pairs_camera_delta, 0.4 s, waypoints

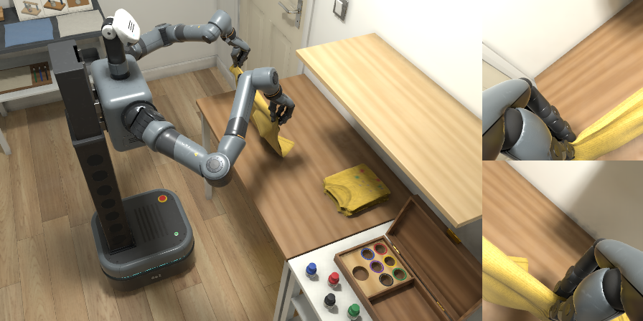R 133 -160 1625, -18 74 65, 89 -17 43, 0, tips 17 35 124, 24 51 125, 6 51 125, -13 48 121. L -12 -414 1863, -16 73 66, -89 18 -41, 0, tips 15 -36 124, 24 -50 125, 6 -50 124, -13 -47 121. Base. Camera 1300, 3 -69 -72

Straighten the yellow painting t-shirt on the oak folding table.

R: position x=-39 y=-27 z=-79 rotation rx=-1.7 ry=-5.4 rz=-0.4 thumb thumb_x=+6 thumb_y=+41 thumb_z=-22 index index_x=-2 index_y=-25 index_z=-13 middle middle_x=+0 middle_y=-13 middle_z=-8 ring ring_x=+0 ring_y=+0 ring_z=+0 | L: position x=-69 y=-18 z=-88 rotation rx=-1.5 ry=-5.7 rz=-0.5 thumb thumb_x=+8 thumb_y=-39 thumb_z=-20 index index_x=-2 index_y=+24 index_z=-12 middle middle_x=+0 middle_y=+10 middle_z=-6 ring ring_x=+0 ring_y=+0 ring_z=+0 | base forward=+0 left=+0 turn_left=+0.0
